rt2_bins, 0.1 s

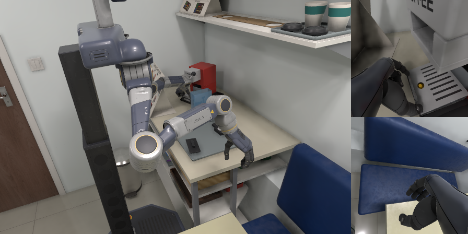R 365 -403 217, -22 11 -97, 79 -56 -25, 44, tips 15 17 124, 21 76 126, 4 77 125, -12 77 122, -27 79 109. L 545 550 60, 40 16 -90, 37 -93 0, 50, tips 15 -2 124, 15 -90 125, 6 -44 71, -10 -41 63, -22 -39 57. Base. Camera -51 -1045 827, 26 84 -48, 94 -34 -9

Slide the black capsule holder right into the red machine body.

0 128 128 128 128 128 128 137 128 128 128 128 128 128 128 128 128 128 128 128 128 128 128 124 127 136 128 128 128 128 128 128 128 128 128 128 128 128 128 128 128 129 128 128 128 128 128 128
